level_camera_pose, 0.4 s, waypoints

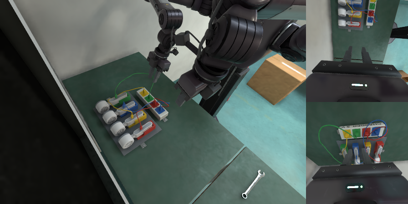R 37 542 576, -23 96 -17, 62 0 -79, 29. L 114 333 276, -13 98 18, 79 0 61, 29. Base. Camera 734, 6 79 61, 100 -7 0
R509635394477596483562500421029 L529583319487598518579500561029 B500500500

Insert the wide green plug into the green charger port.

R508629393486598489562500421029 L529583319487598517579500561029
